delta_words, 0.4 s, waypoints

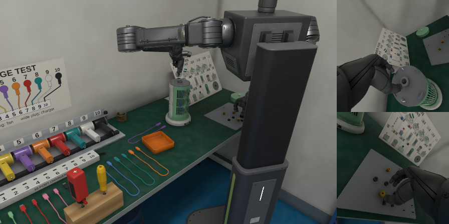R 428 716 1332, 0 100 0, -45 0 89, 31, tips 12 18 104, 20 61 105, 5 61 105, -8 34 55, -19 34 49. L 74 486 1345, 2 100 1, -27 1 -96, 23, tips 13 -15 104, 13 -64 105, 6 -37 62, -8 -34 55, -18 -33 50. Base. Camera 1582, 1 48 88, 100 -2 0

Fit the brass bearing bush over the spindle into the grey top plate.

R right 2 down 42 open 1t500499500r500500500l500500499 L right 0 open 1t500500500i500500500m500500500r500500500l500500499 B500500500
